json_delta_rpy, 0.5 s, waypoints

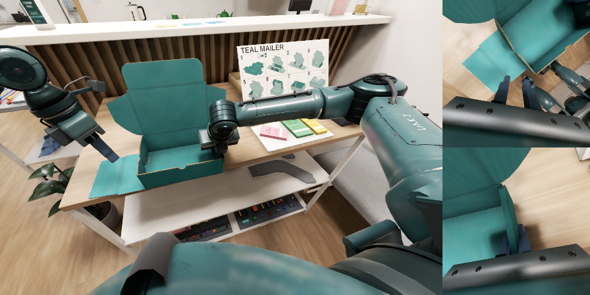R 496 -132 840, 43 -2 -90, -6 -100 0, 9. L 457 151 945, -2 -21 -98, -81 -57 13, 27. Base. Head -18 44. Camera 107 -25 1237, 68 -22 -69, -31 -95 0

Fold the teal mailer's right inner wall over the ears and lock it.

{"right": {"position": {"x": -2.8, "y": 2.4, "z": -1.9}, "rotation": {"roll": -0.2, "pitch": 0.6, "yaw": 1.1}, "grip": 0.00}, "left": {"position": {"x": -18.5, "y": 18.9, "z": -15.4}, "rotation": {"roll": -8.1, "pitch": 3.9, "yaw": 19.7}}}
